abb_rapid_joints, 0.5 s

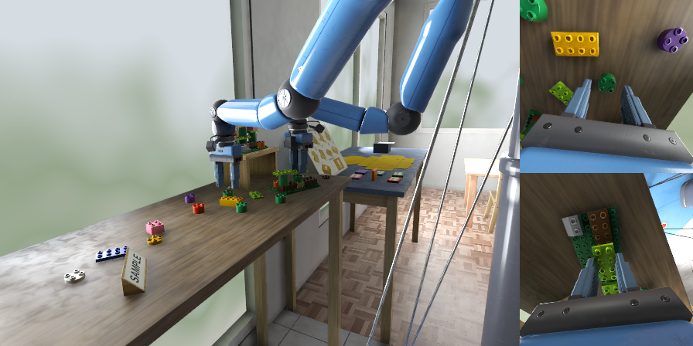R joints -15 12 95 0 -107 -60, 491 -103 980, 0 1 -100, -97 25 0, 31. L joints -11 34 57 0 -91 -71, 622 109 958, 0 0 -100, 99 14 0, 50. Torso joints 828. Base. Camera -88 787 1198, 63 -75 -21, -77 -64 -4
T_ROB_R: MoveAbsJ [-15.2,11.8,95.5,0.3,-107.0,-60.4], vmax, fine, tool0;
T_ROB_R: g_MoveTo 30.6;
T_ROB_L: MoveAbsJ [-11.1,33.8,57.5,0.1,-91.1,-71.1], vmax, fine, tool0;
T_ROB_L: g_MoveTo 49.6;
Set_torso [828.2];
Set_base [0.0,0.0,0.0];

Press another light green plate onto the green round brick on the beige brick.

T_ROB_R: MoveAbsJ [-15.5,11.9,94.3,0.1,-105.9,-60.7], vmax, fine, tool0;
T_ROB_R: g_MoveTo 0.0;
T_ROB_L: MoveAbsJ [-11.1,33.9,57.4,0.1,-91.1,-71.1], vmax, fine, tool0;
Set_base [-0.1,0.0,0.0];
